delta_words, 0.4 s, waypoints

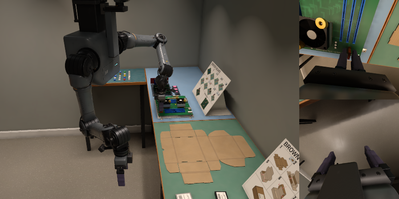R -128 798 852, 0 100 0, -4 0 -100, 94. L 69 845 1552, 0 100 0, 6 0 -100, 18. Base. Camera 897, -1 45 90, 100 1 0

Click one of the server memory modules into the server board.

R right 0 tipaway 0 L right 2 up 44 away 16 tipaway 0 B499500500
